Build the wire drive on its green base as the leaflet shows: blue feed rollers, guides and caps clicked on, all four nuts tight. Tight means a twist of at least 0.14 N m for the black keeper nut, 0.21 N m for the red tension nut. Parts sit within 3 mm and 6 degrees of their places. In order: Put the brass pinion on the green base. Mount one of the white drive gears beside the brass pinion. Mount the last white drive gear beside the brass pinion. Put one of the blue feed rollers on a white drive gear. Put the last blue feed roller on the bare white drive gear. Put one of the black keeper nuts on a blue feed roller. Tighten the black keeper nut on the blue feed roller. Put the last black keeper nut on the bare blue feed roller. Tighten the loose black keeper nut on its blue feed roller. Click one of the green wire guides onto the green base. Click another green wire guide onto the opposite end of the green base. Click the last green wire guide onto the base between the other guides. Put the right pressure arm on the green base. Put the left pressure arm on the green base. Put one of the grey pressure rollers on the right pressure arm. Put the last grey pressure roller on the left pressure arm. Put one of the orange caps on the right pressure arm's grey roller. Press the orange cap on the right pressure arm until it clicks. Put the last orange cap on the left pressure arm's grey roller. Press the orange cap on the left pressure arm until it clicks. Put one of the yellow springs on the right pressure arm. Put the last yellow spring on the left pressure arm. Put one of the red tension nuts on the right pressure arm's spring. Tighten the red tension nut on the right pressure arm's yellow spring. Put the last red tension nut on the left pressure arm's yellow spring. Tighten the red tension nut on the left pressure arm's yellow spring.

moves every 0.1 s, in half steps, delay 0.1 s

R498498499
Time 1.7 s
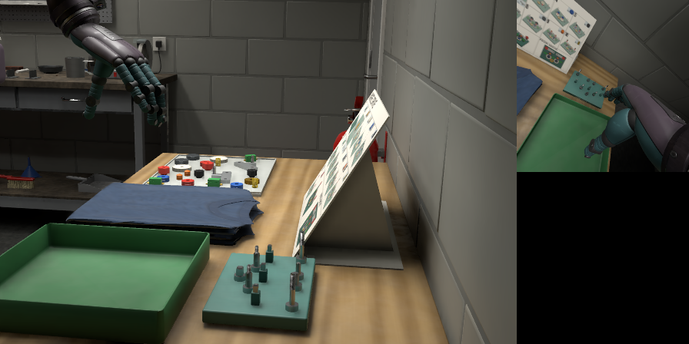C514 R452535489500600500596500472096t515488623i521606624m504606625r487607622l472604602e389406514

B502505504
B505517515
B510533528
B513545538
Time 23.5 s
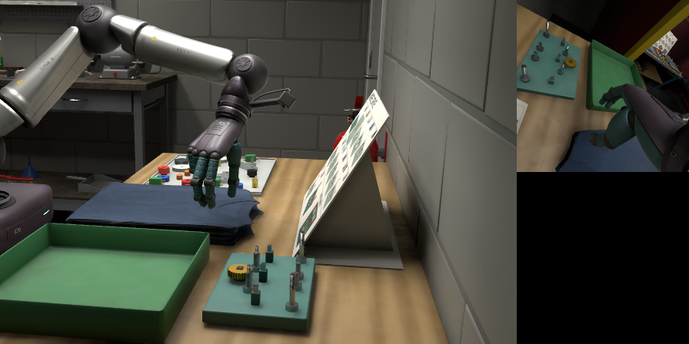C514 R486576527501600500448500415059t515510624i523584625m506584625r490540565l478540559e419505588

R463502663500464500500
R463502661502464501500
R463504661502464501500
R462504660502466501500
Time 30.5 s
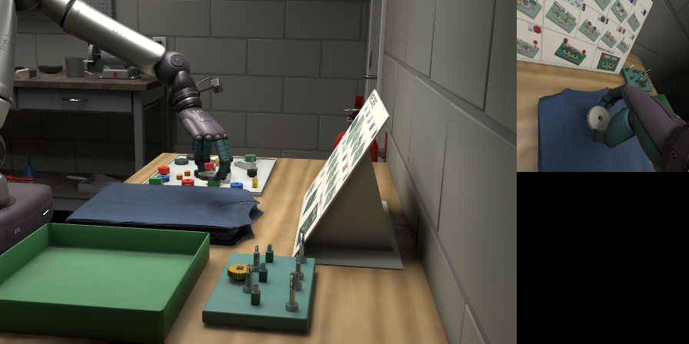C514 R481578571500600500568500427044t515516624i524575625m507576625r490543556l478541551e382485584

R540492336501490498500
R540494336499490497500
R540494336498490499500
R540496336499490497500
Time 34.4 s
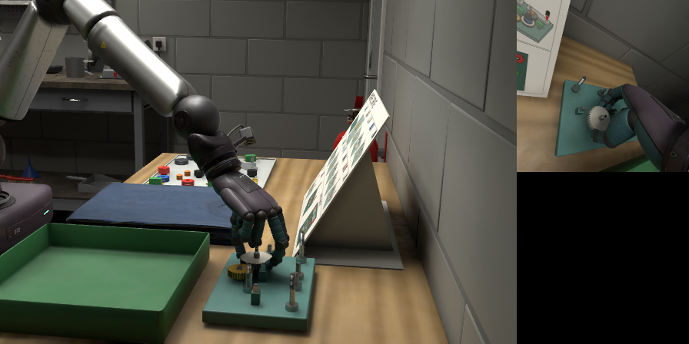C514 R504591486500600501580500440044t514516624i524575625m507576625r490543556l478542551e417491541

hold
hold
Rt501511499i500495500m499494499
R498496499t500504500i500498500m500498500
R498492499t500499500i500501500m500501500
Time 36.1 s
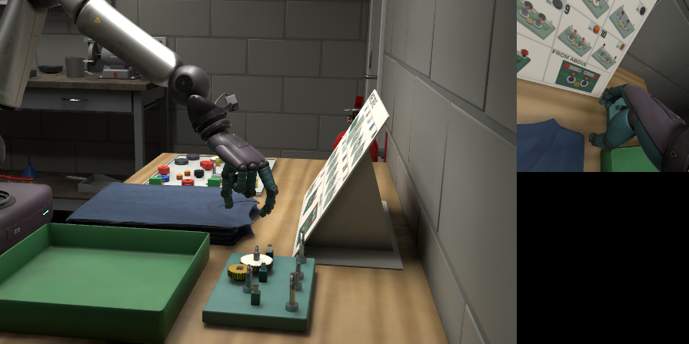C514 R499581527500600500587499450059t515509624i524584625m507584626r490541564l479539559e401483561

R480494664502486501500r500499501
R480494664502486501500e461504559
R478496663500484500500
R478498663500484500500
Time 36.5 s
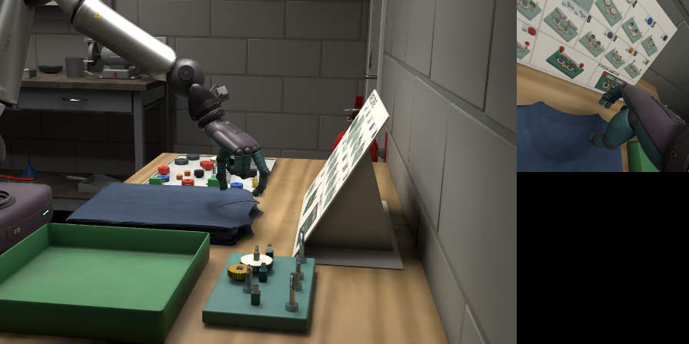C514 R496580555500600500591500458059t515509624i524584625m507584626r490540566l478539559e393483571

R479498661500486500500
R479500661500486500500
R478500663500486500500
R480502664502484501500
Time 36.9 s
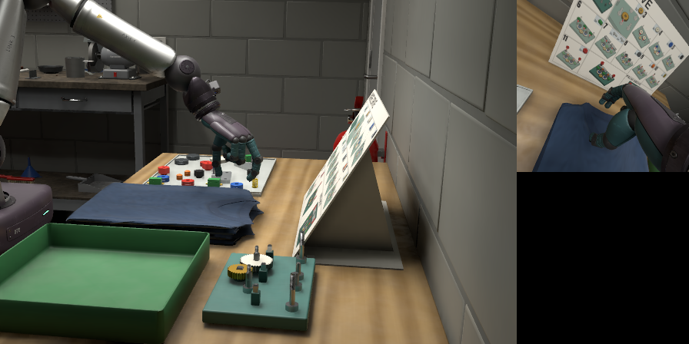C514 R492579583500600500594500466059t515509624i524584625m507584626r490540566l478539559e388485581

R480502664502484501500
R478504663502486501500
R478506663500486500500
R478506663500486500500
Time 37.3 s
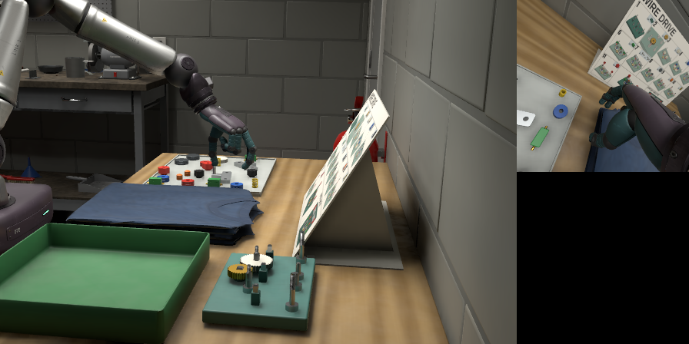C514 R489580611500600500597500474059t515509624i524584625m507584626r490540566l478539559e386489590

R480506662500484500500
R479508661502484501500
R479508661502484501500
R479510661502486501500
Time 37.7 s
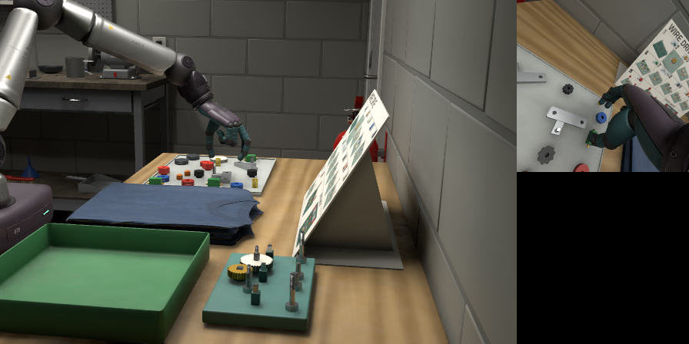C514 R486581638500600500598500483059t515509624i524584625m507584626r490540566l478539559e386496600

R480512664501486498500
R480514662501486498500
R479516661501484498500
R480516649502486501500
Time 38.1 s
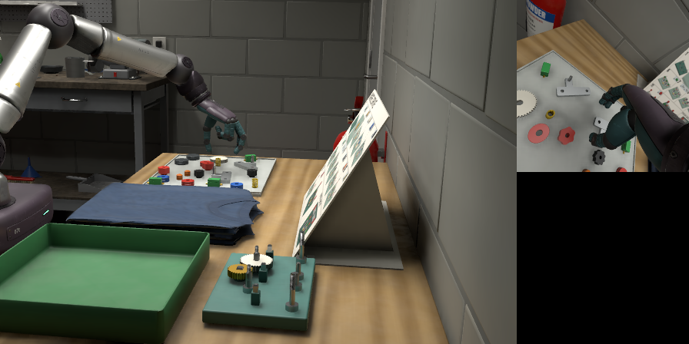C514 R482583666500600500600500491059t515509624i524584625m507584626r490540566l478539559e389507611

R482518634502488501500
R484520609502490501500
R488520587503492499500
R491520559503494499500
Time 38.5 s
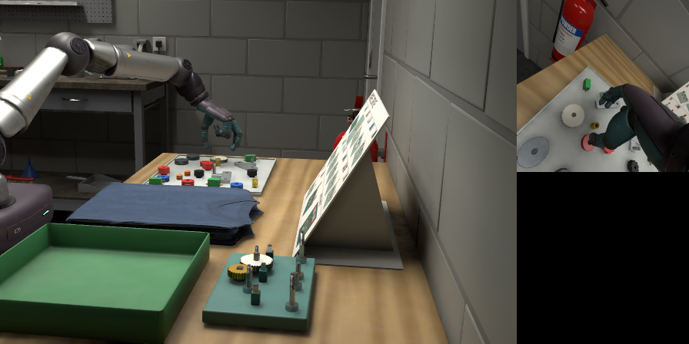C514 R479587690500600499600500498059t515509624i524584625m507584626r490540566l478539559e395522620

R495518537
R496516518500498500500
R497510507
hold
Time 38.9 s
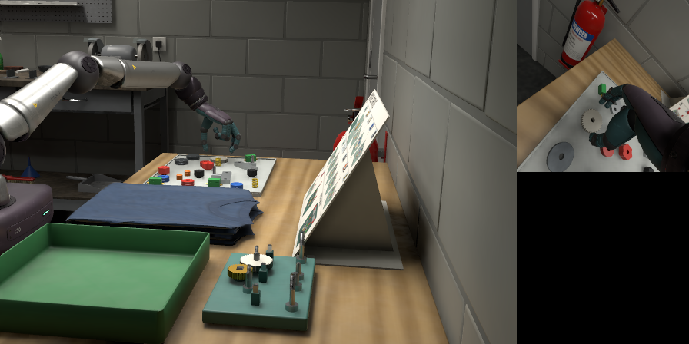C514 R478590699500600500600500501059t515509624i524584625m507584626r490540566l478539559e399532623

hold
hold
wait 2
R497508497
R496520494
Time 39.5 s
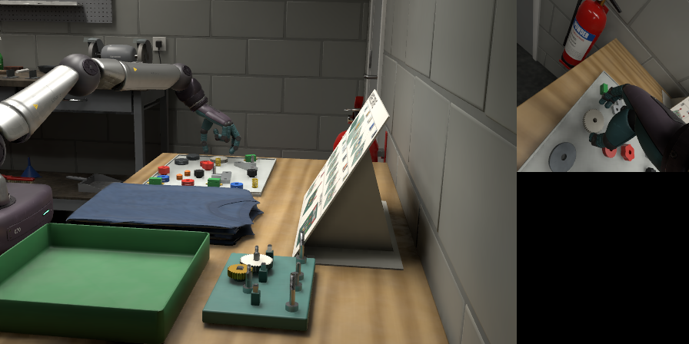C514 R478591699500600500600500501059t515509624i524584625m507584626r490540566l478539559e399533623

R495526496
R497526497
R499520497
R499516497
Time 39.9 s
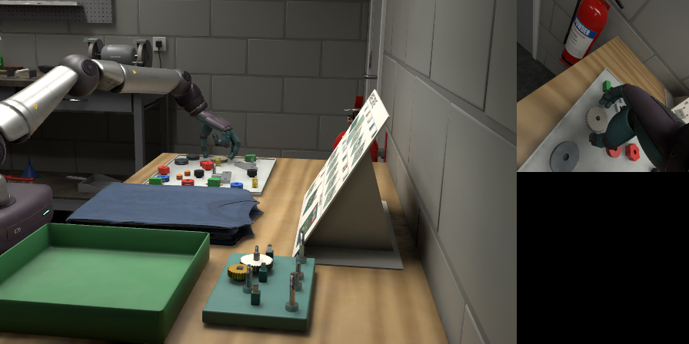C514 R478596699500600500600500501059t515509624i524584625m507584626r490540566l478539559e398533624

hold
hold
hold
Rt500506500i500495500m500495500
hold
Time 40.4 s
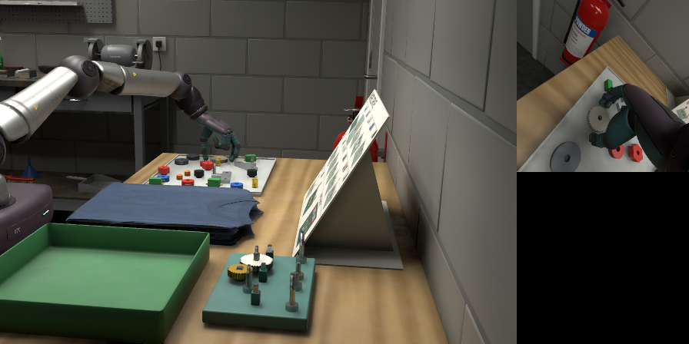C514 R478597699500600500600500501060t515509624i524584625m506584626r490540566l478539559e398534624

Ri500495500m500495500
Rt500504500i500495500m500495500
Rt500504500i500495500m500495500
Ri500495500m500495500
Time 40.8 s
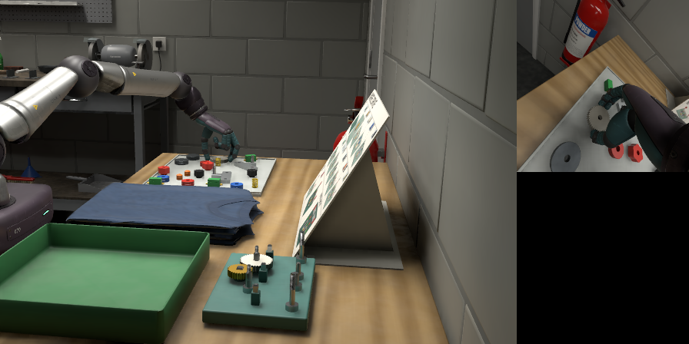C514 R478597699500600500600500501049t515515624i524578625m506579625r490540566l478539559e398534624

Rt500499500i499500500m500495500
Rt500503500i499498500m500499500
Rt500509499i499496499m500497499r500500498l501500499
Rt501516498i500493499m500495498r500500497l501500497
R496494498i500492499
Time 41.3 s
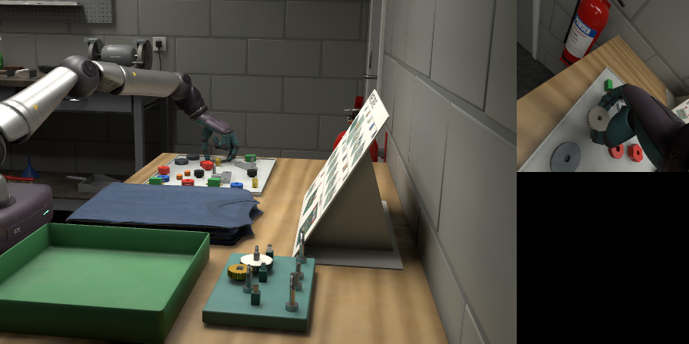C514 R478597699500600500600500501046t515515624i523576626m506576625r490540566l479539559e398534624

R497486497t501516498i499492499m500493499r500500497
R499470488i499491499r500500497l501501497
R501454474
R503444449m499493498r500500497
